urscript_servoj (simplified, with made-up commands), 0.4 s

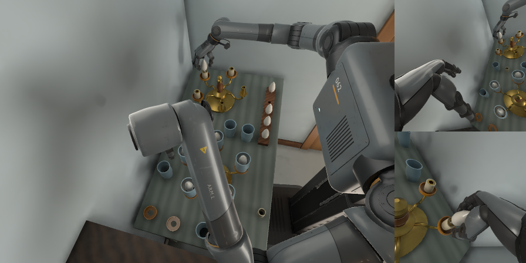R joints 2 57 3 74 79 -56 -42, 506 -586 176, -1 -2 -100, 95 32 -1, 43, tips 17 17 124, 26 77 125, 6 76 124, -13 40 66. L joints 53 35 -22 114 65 -96 12, 558 48 524, 1 -1 -100, -62 78 -1, 96, tips 17 13 122, 29 -106 123, 6 -107 125, -13 -40 67. Torso joints 849. Base. Camera 394 319 1018, 12 -51 -86, -99 -9 -8
right: servoj([0.0359, 0.9912, 0.0583, 1.2889, 1.3739, -0.9773, -0.7250])
right: rq_move(141)
right: set_thumb([0.017, 0.017, 0.124])
right: set_index([0.026, 0.077, 0.125])
right: set_middle([0.006, 0.076, 0.124])
right: set_ring([-0.013, 0.040, 0.066])
left: servoj([0.9334, 0.6162, -0.3887, 1.9824, 1.1354, -1.6707, 0.2045])
left: rq_move(0)
left: set_thumb([0.017, 0.013, 0.122])
left: set_index([0.029, -0.106, 0.123])
left: set_middle([0.006, -0.107, 0.125])
left: set_ring([-0.013, -0.040, 0.067])
set_torso([0.849])
set_base([0.000, 0.000, 0.0000])

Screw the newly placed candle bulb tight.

right: servoj([0.2599, 0.9952, 0.0116, 0.9882, 1.5635, -1.2466, -1.2499])
right: set_index([0.027, 0.076, 0.125])
right: set_ring([-0.013, 0.040, 0.067])
left: servoj([0.9332, 0.6168, -0.3882, 1.9858, 1.1360, -1.6725, 0.2068])
set_base([0.000, 0.000, 0.0003])
